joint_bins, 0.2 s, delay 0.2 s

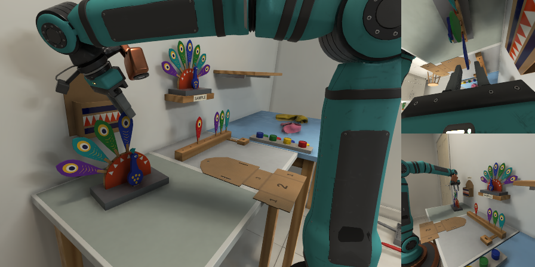R joints -23 -1 97 -27 100 120, 589 115 1030, -7 -52 -85, 99 -15 0, 30. Camera 98 458 1150, 55 -78 -29, -81 -59 4

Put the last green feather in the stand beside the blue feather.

139 123 129 124 124 115 68
